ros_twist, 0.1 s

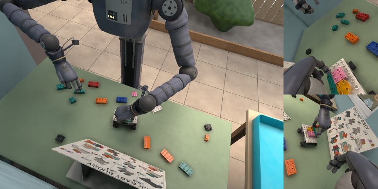R 397 -130 193, 0 0 -100, 57 82 0, 44, tips 15 17 124, 24 76 125, 6 77 125, -10 41 66, -21 39 60. L 433 139 77, 0 0 -100, -18 98 0, 41, tips 15 -6 125, 15 -80 125, 6 -45 63, -10 -43 56, -22 -42 51. Base. Camera 831 290 883, -58 -11 -81, -29 96 8

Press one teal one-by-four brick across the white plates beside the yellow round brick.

right_twist: {linear: {x: 0.000, y: 0.000, z: 0.000}, angular: {x: 0.00, y: 0.00, z: 0.00}}
right_gripper: {position: 0.044}
right_thumb: {thumb_x: 0.000, thumb_y: 0.000, thumb_z: 0.000}
right_index: {index_x: 0.000, index_y: 0.000, index_z: 0.000}
right_middle: {middle_x: 0.000, middle_y: 0.000, middle_z: 0.000}
right_ring: {ring_x: 0.000, ring_y: 0.000, ring_z: 0.000}
right_little: {little_x: 0.000, little_y: 0.000, little_z: 0.000}
left_twist: {linear: {x: 0.000, y: -0.004, z: 0.015}, angular: {x: 0.00, y: 0.00, z: 0.00}}
left_gripper: {position: 0.042}
left_thumb: {thumb_x: 0.000, thumb_y: 0.013, thumb_z: 0.001}
left_index: {index_x: -0.002, index_y: -0.014, index_z: 0.001}
left_middle: {middle_x: 0.000, middle_y: 0.000, middle_z: 0.000}
left_ring: {ring_x: 0.000, ring_y: 0.000, ring_z: 0.000}
left_little: {little_x: 0.000, little_y: 0.000, little_z: 0.000}
cmd_vel: {linear: {x: 0.000, y: 0.000}, angular: {z: 0.00}}
